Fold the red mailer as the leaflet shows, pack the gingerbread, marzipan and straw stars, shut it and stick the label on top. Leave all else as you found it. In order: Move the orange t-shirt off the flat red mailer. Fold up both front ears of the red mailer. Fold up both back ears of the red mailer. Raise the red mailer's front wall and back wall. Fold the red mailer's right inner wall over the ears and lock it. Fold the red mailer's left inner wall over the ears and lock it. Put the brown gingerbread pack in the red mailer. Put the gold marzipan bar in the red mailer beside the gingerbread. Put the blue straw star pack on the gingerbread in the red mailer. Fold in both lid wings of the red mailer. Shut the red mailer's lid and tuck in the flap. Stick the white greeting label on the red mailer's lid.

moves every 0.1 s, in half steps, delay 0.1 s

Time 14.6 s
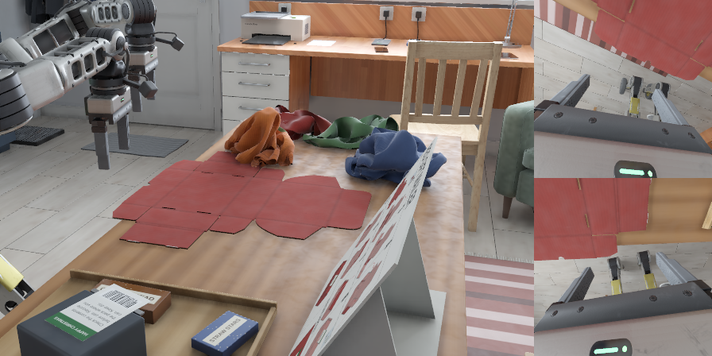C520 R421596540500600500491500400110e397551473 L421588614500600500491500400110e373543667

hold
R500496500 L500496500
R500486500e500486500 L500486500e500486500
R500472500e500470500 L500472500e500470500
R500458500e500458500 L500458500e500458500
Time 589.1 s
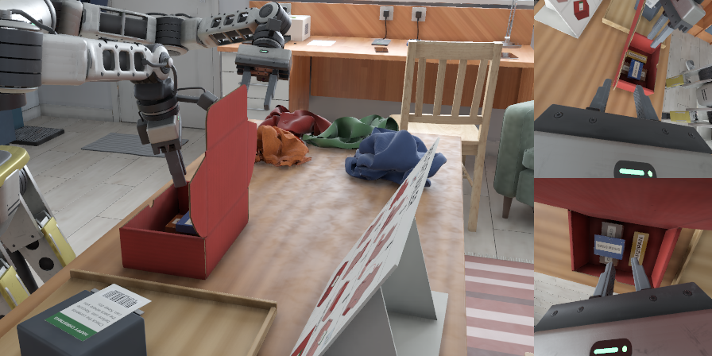C520 R457595510520596518515515402029e415529437 L489573558481568429402494520041e437549631

R491492451510468481494
R490492453510468481500
R489492455511468483500
R492492454511468483500 L500500500
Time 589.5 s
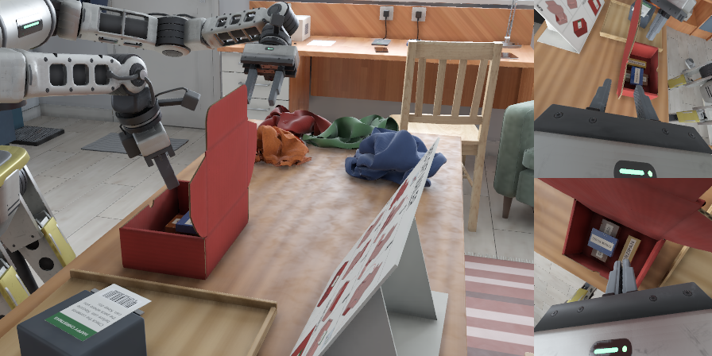C520 R455594500527591530540518410003e398531426 L491571555479564426404499527041e439549628

R493492452510468481500
R491492451510466481500
R490492453510466481500 L499502497500500500497
R492492454510466481500 L494518480500500500497
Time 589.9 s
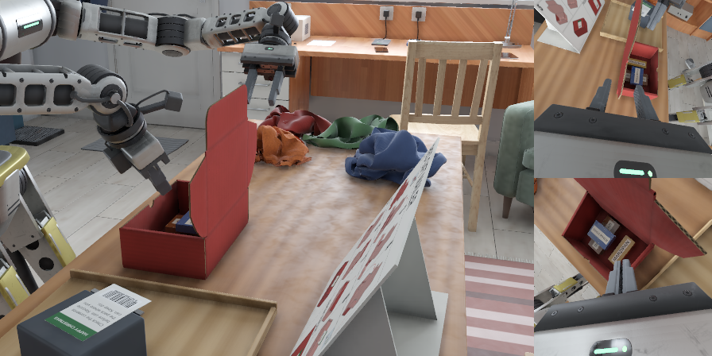C520 R453592490530584545563518424003e381533421 L491571555479564426404499527041e439549628

R493490452510468481500 L489536459
R491492451509468482500 L486544448
R490492453509466482500 L486542448
R492490454510466481500 L486540448e502514479
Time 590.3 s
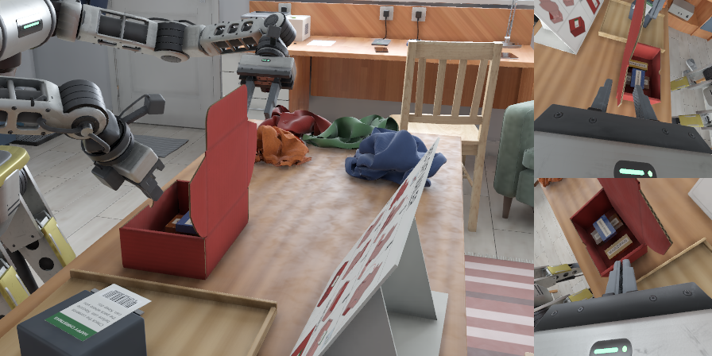C520 R451590480529576558581513442003e370534419 L489577548479564426404499527038e439552625

R492492454510466481500 L487538451e502512479
R490492453510466481500 L489534459
R498492456509468482500 L491528470500500500462
R535496465506480487500 L495516482
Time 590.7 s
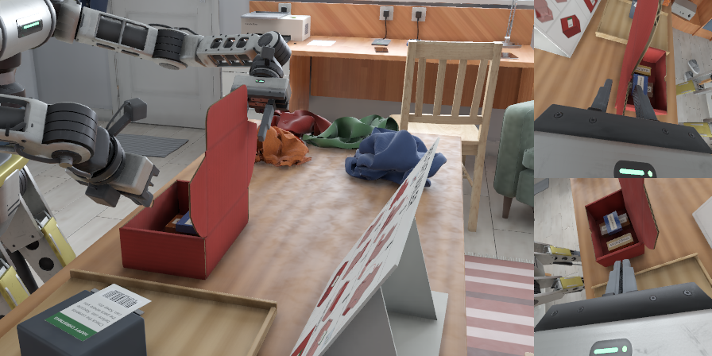C520 R449588469523567570594504465003e367534419 L486585538479564427404499527038e439556620

R573502476
R594504488
R593504501e594494517 Le499500502
R571506537e574492518
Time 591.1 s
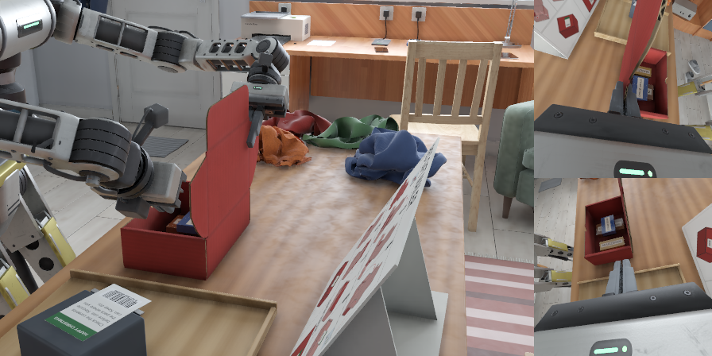C520 R461588464520564574597500474003e381535420 L485587536479564426404499527003e439557619

R544506565
R505506558
R478502533500502500508
R473500523
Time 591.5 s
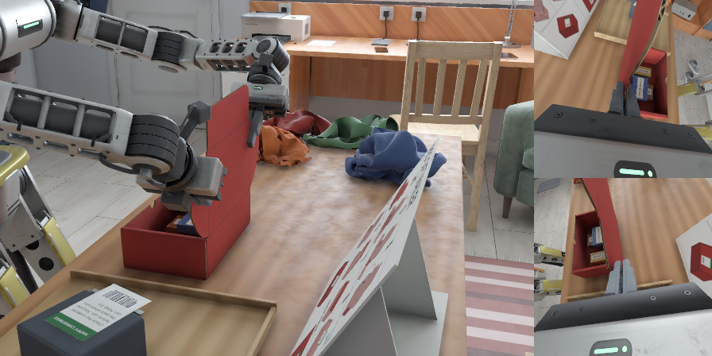C520 R471589474520564574597500474003e391534423 L485587536479564427404499527003e439557619

R483500530500500500517
R491500539
R498500544500498500511
R501500549
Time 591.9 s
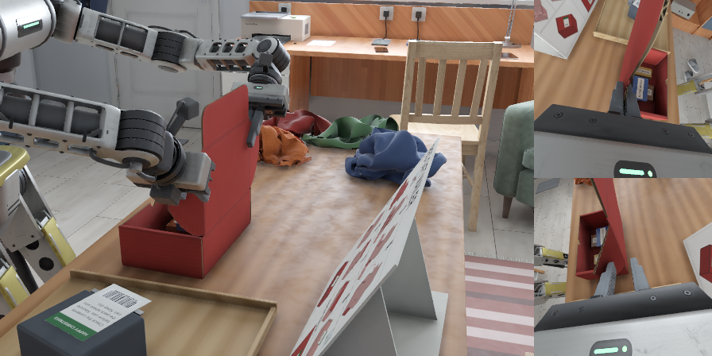C520 R467589479521564574596500473027e388534422 L485587536478564427404499528003e439557619

R506500552500500500505
R512500551
R516500544502502501494e531492511 Le498502503
R520500535
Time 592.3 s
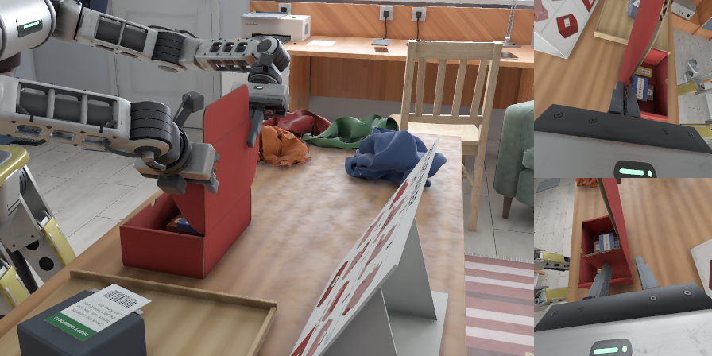C520 R468589489520565574597500474043e392534424 L485587536479564427404499527003e439557619

R522498524500500500488
R517500511
R512500503
hold
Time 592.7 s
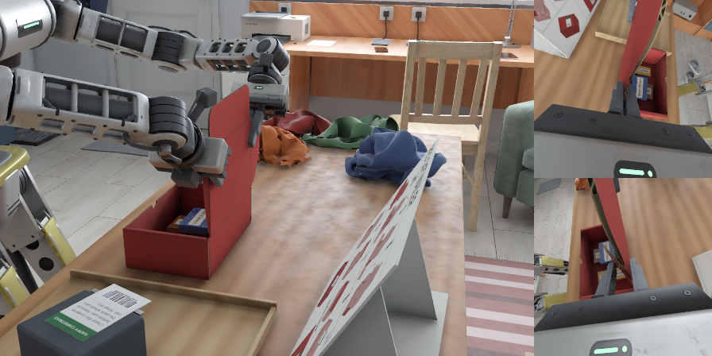C520 R472589494519565574597501474025e398533426 L485587536479564426404499526003e439557619

hold
R503500499500502500475
hold
hold
